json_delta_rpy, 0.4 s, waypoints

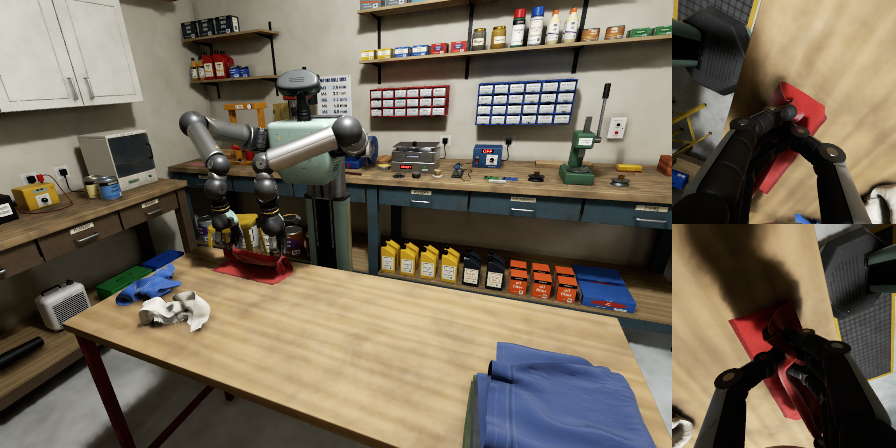R 534 -84 917, -8 1 -100, -95 29 8, 5, tips 0 -8 143, 23 6 145, 0 15 147, -23 8 145. L 537 129 930, -9 0 -100, 93 37 -8, 0, tips 0 5 146, 23 5 144, 0 -11 149, -23 0 145. Base. Camera 1435 801 1463, -83 -41 -37, -42 91 -5

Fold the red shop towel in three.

{"right": {"position": {"x": 26.2, "y": -0.1, "z": -15.8}, "rotation": {"roll": -0.1, "pitch": 6.3, "yaw": -0.6}, "grip": 0.00, "thumb": {"thumb_x": 0.0, "thumb_y": 4.8, "thumb_z": -1.9}, "index": {"index_x": 0.0, "index_y": -1.5, "index_z": -1.1}, "middle": {"middle_x": 0.0, "middle_y": -7.9, "middle_z": -2.9}, "ring": {"ring_x": 0.0, "ring_y": -1.7, "ring_z": -0.7}}, "left": {"position": {"x": 28.9, "y": -1.0, "z": -19.2}, "rotation": {"roll": -0.1, "pitch": 6.0, "yaw": 0.4}, "thumb": {"thumb_x": 0.0, "thumb_y": -10.4, "thumb_z": -5.2}, "index": {"index_x": 0.0, "index_y": -0.5, "index_z": 0.7}, "middle": {"middle_x": 0.0, "middle_y": 12.6, "middle_z": -4.9}, "ring": {"ring_x": 0.0, "ring_y": 0.4, "ring_z": -0.2}}, "base": {"forward": -0.1, "left": 0.0, "turn_left": 0.0}}
